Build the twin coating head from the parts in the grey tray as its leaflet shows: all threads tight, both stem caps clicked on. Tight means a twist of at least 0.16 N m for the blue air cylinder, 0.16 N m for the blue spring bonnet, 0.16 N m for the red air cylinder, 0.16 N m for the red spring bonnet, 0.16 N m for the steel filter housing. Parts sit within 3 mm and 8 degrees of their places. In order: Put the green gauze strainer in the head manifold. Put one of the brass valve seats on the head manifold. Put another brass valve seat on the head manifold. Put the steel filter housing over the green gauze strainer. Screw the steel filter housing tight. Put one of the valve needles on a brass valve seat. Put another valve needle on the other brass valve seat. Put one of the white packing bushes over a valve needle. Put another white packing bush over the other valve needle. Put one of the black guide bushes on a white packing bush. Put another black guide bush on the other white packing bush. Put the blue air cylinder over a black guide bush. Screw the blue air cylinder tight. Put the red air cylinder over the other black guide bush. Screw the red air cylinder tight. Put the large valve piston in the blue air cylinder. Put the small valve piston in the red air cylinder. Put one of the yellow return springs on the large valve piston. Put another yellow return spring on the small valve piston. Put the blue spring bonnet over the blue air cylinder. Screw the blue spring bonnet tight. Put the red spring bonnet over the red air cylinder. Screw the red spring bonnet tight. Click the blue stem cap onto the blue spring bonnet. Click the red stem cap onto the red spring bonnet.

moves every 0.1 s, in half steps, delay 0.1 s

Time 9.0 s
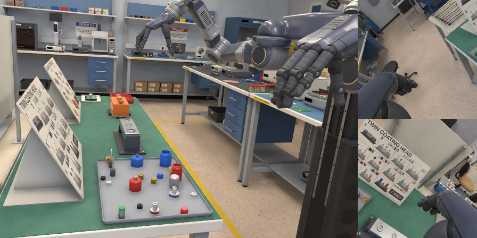C515 R478516557500600500404500473096t515488623i521606624m504606625r487607622l472604602e545515607 L552521381500600500597500526096t515512623i521394624m504394625r487393622l472396602e637518371

B524478500
B518484500
B510490500
hold
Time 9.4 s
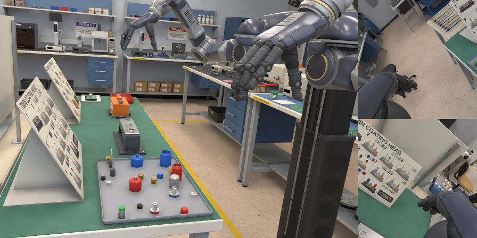C515 R465516564500600500404500473096t515488623i521606624m504606625r487607622l472604602e532515614 L538521388500600500597500526096t515512623i521394624m504394625r487393622l472396602e624518378

hold
hold
hold
hold
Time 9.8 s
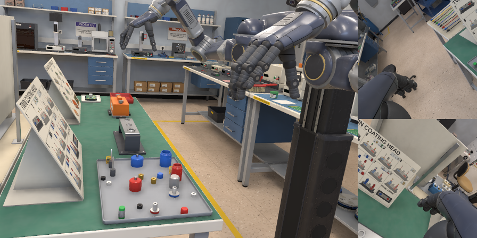C515 R465516564500600500404500473096t515488623i521606624m504606625r487607622l472604602e531515615 L538521388500600500596500526096t515512623i521394624m504394625r487393622l472396602e623518378

hold
hold
hold
hold
